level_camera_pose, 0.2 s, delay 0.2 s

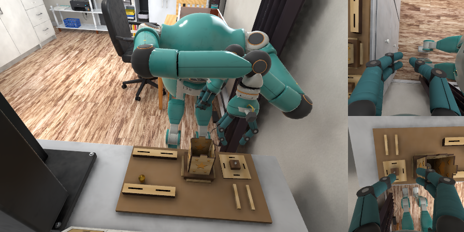R 207 428 363, -6 96 -28, -100 -5 5, 42, tips 0 -30 145, 12 29 147, -12 29 146. L 131 470 595, -38 93 -2, 4 3 100, 12, tips 0 15 146, 12 -14 147, -12 -14 147. Camera 600, 3 68 74, 100 -4 0
R552607341494596472400495505042t500500500i500500500m500500500 L533617399462593498504503600012t500500500i500500500m500500500

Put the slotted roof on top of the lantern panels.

R562625342499598478400499501042 L533617399462593498504503600013i500499500m500501500
